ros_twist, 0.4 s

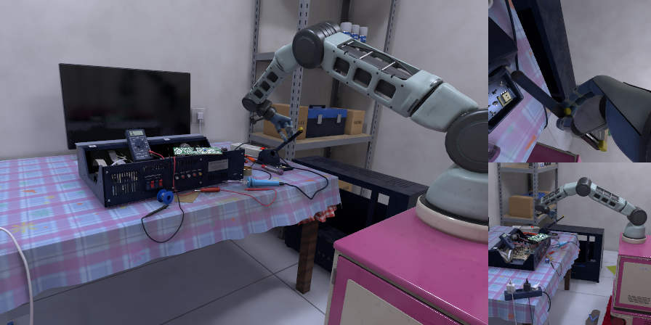R 926 -165 137, -64 2 -77, -3 -100 1, 12, tips 13 27 105, 20 52 105, 5 52 105, -9 36 47, -18 35 43. Camera 72 708 347, 77 -58 -26, -59 -80 5

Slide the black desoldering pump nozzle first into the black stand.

twist: {linear: {x: 0.008, y: 0.022, z: -0.027}, angular: {x: 0.00, y: 0.00, z: 0.00}}
gripper: {position: 0.000}
thumb: {thumb_x: 0.000, thumb_y: 0.000, thumb_z: 0.000}
index: {index_x: 0.000, index_y: 0.000, index_z: 0.000}
middle: {middle_x: 0.000, middle_y: 0.000, middle_z: 0.000}
ring: {ring_x: 0.000, ring_y: 0.000, ring_z: 0.000}
little: {little_x: 0.000, little_y: 0.000, little_z: 0.000}
